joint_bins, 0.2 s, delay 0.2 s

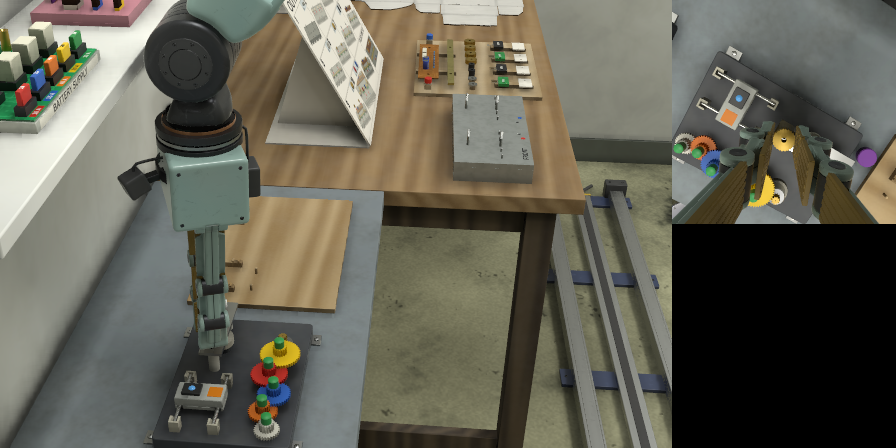R joints -2 35 106 1 38 -21, 781 36 90, 3 1 -100, 38 -92 0, 22. Torso joints 28. Base. Camera 542 870 759, 9 -84 -53, -99 -10 0

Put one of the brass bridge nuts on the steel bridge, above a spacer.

128 129 128 128 126 128 0 128 128 128 128
